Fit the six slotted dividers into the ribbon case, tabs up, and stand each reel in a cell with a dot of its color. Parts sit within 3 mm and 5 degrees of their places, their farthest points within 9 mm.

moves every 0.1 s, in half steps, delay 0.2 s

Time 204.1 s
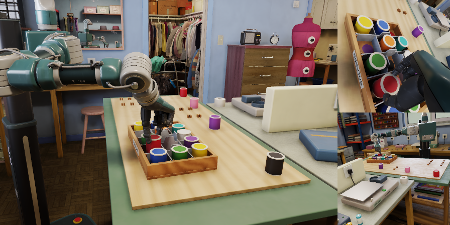C516 R490570423501600500547499588025t515519624i515574625m506545562r490543556l478541551e401523406

R499508504
R500504502
R500504502
Rt503521496
hold
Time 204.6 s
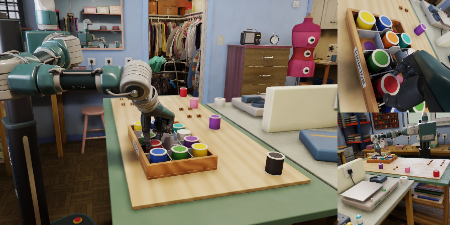C516 R490573423501600500547499588025t514519624i515573625m506545562r490543556l478541551e401525406

hold
R498500502
R494498501
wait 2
Rt501520495i502482496
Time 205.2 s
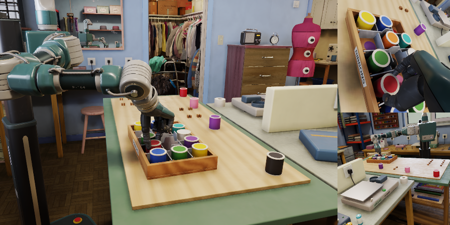C516 R490573422501600500547499588025t515519624i515573625m506545562r490543556l478541551e401525406

hold
hold
hold
hold
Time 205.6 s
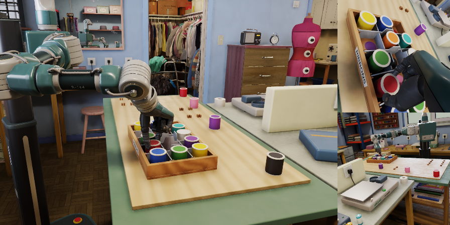C516 R490573422501600500547500588025t515519624i514574625m506545562r490543556l478541551e400525406

R498502502
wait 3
R500500502t501510499i502490499
Rt501500500i500499500
Rt500499500i500501500
Rt500499500i500501500
R499498504t500498500i500502500
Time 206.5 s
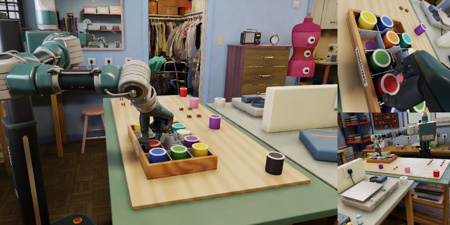C516 R489573422501600500547499588027t515518624i514575625m506545562r490543556l478541551e400525406

Rt500497500i500502500
Rt500492500i500508500m500499504r500498503l500499501
R501492504m500498507r500497504l501498505
R501468506m500499508r500500505l500499504
R506446521m500500506r500499504l500499502
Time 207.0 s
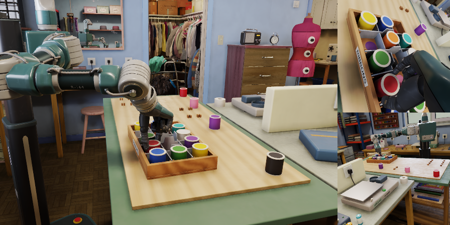C516 R489573422501600500547500588036t515512624i514581625m507544565r490542558l478541552e400524406

R515440553i501500500m500500505r500500502l500500502
R526450586500502500500r500500502
R532470607r500500502
R533486611r500500502l500500502
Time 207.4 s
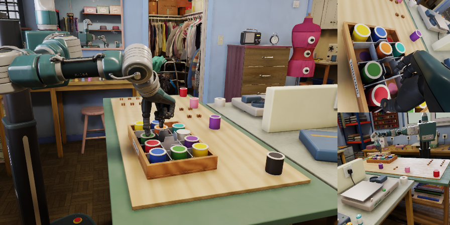C516 R491562429501600500547500588040t515509624i515584625m507543573r490541562l478540556e401521406

R533496613r500500502
R533498611r500500502
R533500611500502500500l501500501
R533500613e579492512
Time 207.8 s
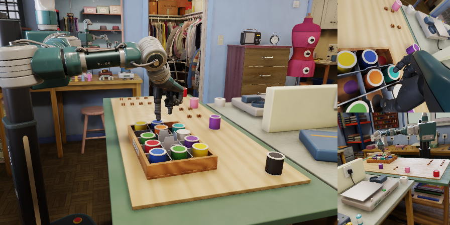C516 R499560452501600500548500588040t515509624i515584625m506543574r490541565l478540558e411518406

R531500613e581494514
R532500611e586494521
R532500611500502500500e591494526
R532498611
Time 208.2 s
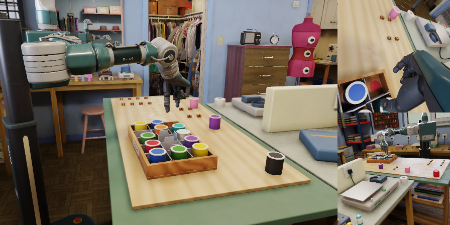C516 R506560475500600500549500587040t515509624i515584625m506543574r490541566l479540559e426515407

R532498611
R532500611
R532500611
R532500611500502498500
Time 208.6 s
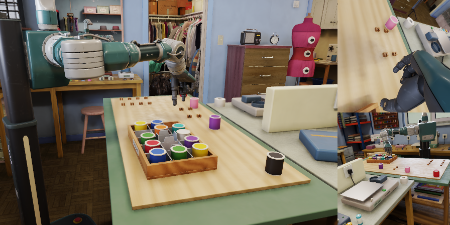C516 R513560498500600500549500587040t515509624i515584625m506543574r490541566l479540559e446514414

R532500611
R530500611
R530498609
R530498609
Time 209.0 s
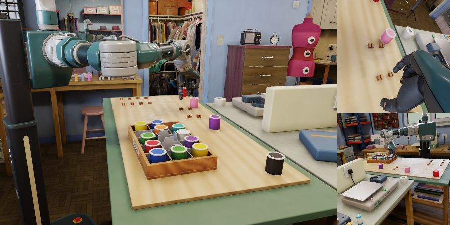C516 R521560521500600500550500587040t515509624i515584625m506543574r490541566l479540559e465514427

R530498609500502500500e566500591
R530498609e557496593
R530500609
R528506606
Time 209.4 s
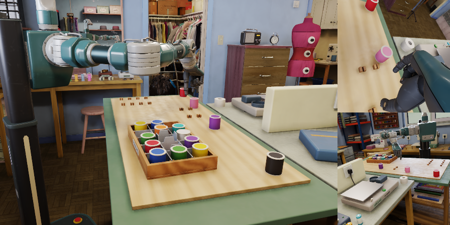C516 R528560544499600500551501586040t515509624i515584625m506543574r490541566l479540559e481515446

R524512596500502498500
R519516576
R512520549
R506520525
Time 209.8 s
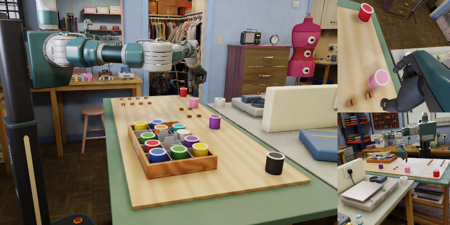C516 R534562565499600500551501586040t515509624i515584625m506543574r490541566l479540559e490516466

hold
hold
hold
hold
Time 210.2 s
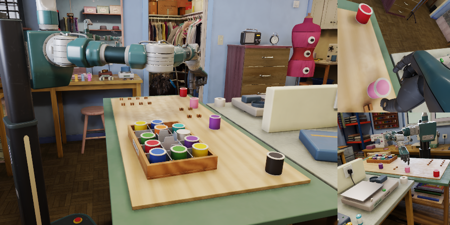C516 R536565570500600500551500586040t515509624i515584625m506543574r490541566l479540559e492517473

hold
hold
hold
R496498497
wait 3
R496520501
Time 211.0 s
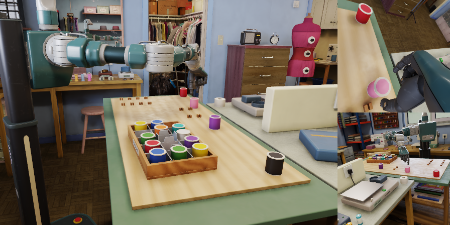C516 R536565569500600500551500586040t515509624i515584625m506543574r490541566l479540559e491517473

R496538499
R498544500
R498536500e500510502
R496524501e500506502
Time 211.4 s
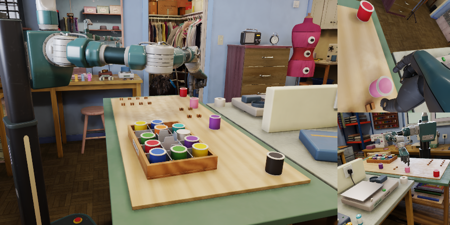C516 R536569570500600500551500586040t515509624i515584625m506543574r490541566l479540559e491519473

R496512499e501502504
hold
R498500500
hold
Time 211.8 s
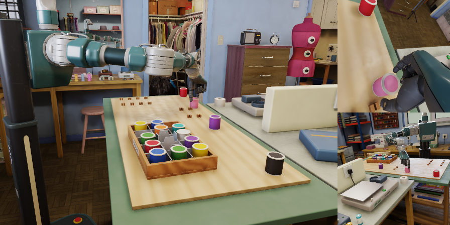C516 R536575570500600500551500586040t515509624i515584625m506543574r490541566l479540559e491520473

hold
R496500499t500503500i500497500
Rt500508500i500492500
Rt500512500i500488500
R498500502t500501500i500498500
Rt500507499i500493499m500500499r500500499
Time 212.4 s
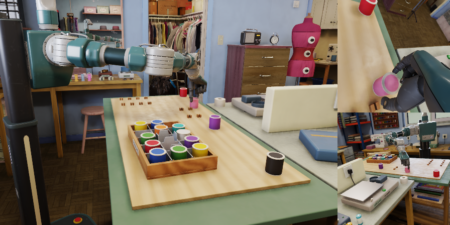C516 R536575569500600500551500586032t515514624i515579625m506543574r490541566l479540559e491520473

Rt501514497i501486497m500500497r500500497l500500497
R496498499t501520496i502480496
R496494499m500500497r500500497
R496470499t501519496i502480495m500500497r500500497l501501498
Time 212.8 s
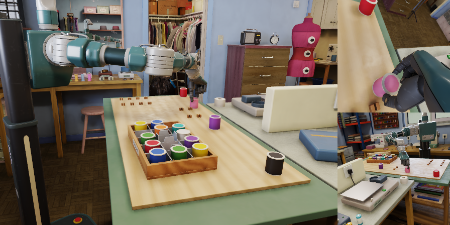C516 R536575570500600500551500586025t515519624i515574625m507543572r490541564l479540557e491520473

R496440497t501520496m500500497l501501498
R494414487m500500497r500500497l501501498
R489404468m500500497l500500498
R485418436i503481496m500500497r500501497l500500498
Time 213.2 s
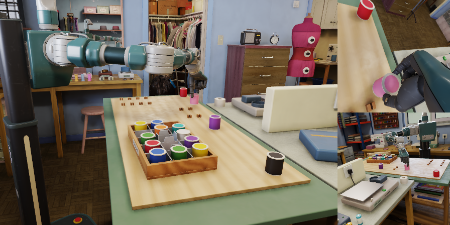C516 R536567569500600500551500586025t515519624i514573625m507543568r490541561l479541554e491519473

R479444411500502500500
R474470394m500501498r500501498l500501498
R472484390
R473494388
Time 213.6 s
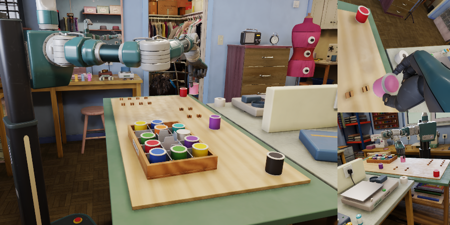C516 R533553555501600500552499585025t515519624i515573625m507543565r490541558l479541552e488514461

R472498390m500501499r499501499
R472500390500502502500
R475498388
R475498388
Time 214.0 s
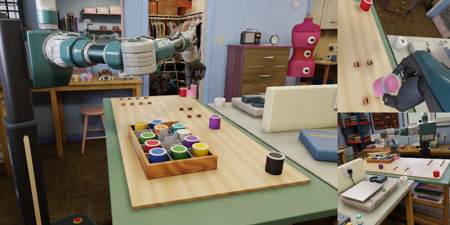C516 R527552531501600500552499585025t515519624i515573625m507545563r490542556l478542551e478514441

R473498388498502500500e423500428
R472498390e422504436
R472498390
R474498390
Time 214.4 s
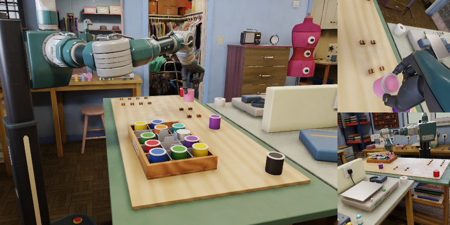C516 R522552507501600500554500584026t515519624i515573625m507545563r490542556l478542551e462514425

R475498388
R475498388500502502500
R473498388
R473498388500502500500
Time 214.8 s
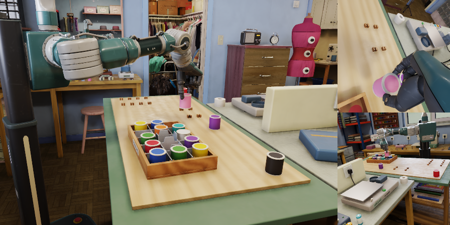C516 R517552484501600500554500584026t515519624i515573625m507545563r490542556l478542551e445514414

R474498390
R474498390
R476500390
R476502390500502500500e456542494
